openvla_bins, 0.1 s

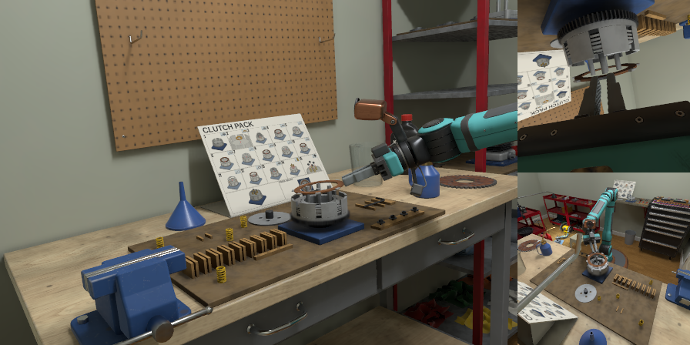R 211 18 1026, -89 40 23, -16 20 -97, 11. Camera 361, -8 -98 -19

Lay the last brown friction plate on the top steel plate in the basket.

127 132 129 128 128 128 0
